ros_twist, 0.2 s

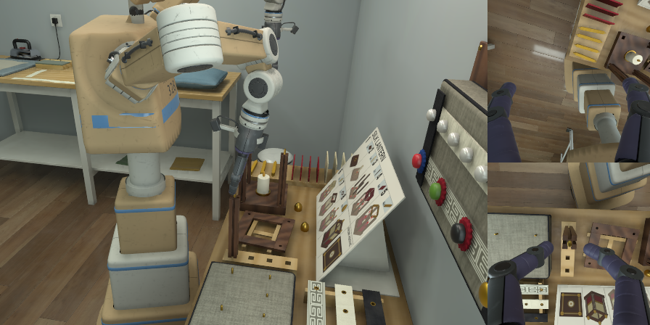R 242 -374 237, -20 7 -98, 32 95 0, 36, tips 0 -27 146, 0 26 147. L 434 187 380, 0 0 -100, 0 -100 0, 126, tips 0 75 146, 0 -74 147. Base. Camera 127 -1153 668, 15 89 -43, 99 -15 3

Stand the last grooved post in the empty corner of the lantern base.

right_twist: {linear: {x: -0.001, y: 0.008, z: -0.088}, angular: {x: -0.01, y: -0.05, z: 0.04}}
right_gripper: {position: 0.027}
right_thumb: {thumb_x: 0.000, thumb_y: 0.024, thumb_z: -0.006}
right_index: {index_x: 0.000, index_y: -0.032, index_z: -0.007}
left_twist: {linear: {x: 0.000, y: 0.000, z: 0.000}, angular: {x: 0.00, y: 0.00, z: 0.00}}
left_gripper: {position: 0.126}
left_thumb: {thumb_x: 0.000, thumb_y: 0.000, thumb_z: 0.000}
left_index: {index_x: 0.000, index_y: 0.000, index_z: 0.000}
cmd_vel: {linear: {x: 0.000, y: 0.000}, angular: {z: 0.00}}
